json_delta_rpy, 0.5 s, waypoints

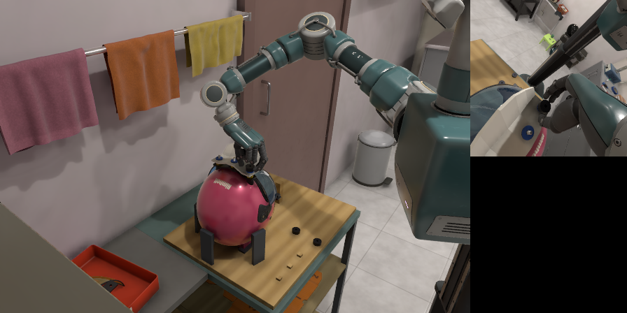R 437 -270 1087, 1 1 -100, -96 29 -1, 32, tips 15 23 124, 24 70 125, 7 71 125, -10 41 66, -21 39 59. Base. Camera 330 646 1639, 14 -86 -50, -99 -16 0

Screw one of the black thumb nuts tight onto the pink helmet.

{"arm": {"position": {"x": 0.3, "y": -1.0, "z": -0.7}, "rotation": {"roll": 0.0, "pitch": 0.0, "yaw": 1.7}, "grip": 0.31, "thumb": {"thumb_x": 0.1, "thumb_y": 1.9, "thumb_z": 0.0}, "index": {"index_x": 0.0, "index_y": -2.0, "index_z": 0.0}, "middle": {"middle_x": 0.0, "middle_y": -2.1, "middle_z": 0.0}, "ring": {"ring_x": 0.0, "ring_y": 0.1, "ring_z": -0.1}, "little": {"little_x": 0.0, "little_y": 0.4, "little_z": -0.1}}, "base": {"forward": 0.1, "left": 0.0, "turn_left": 0.0}}
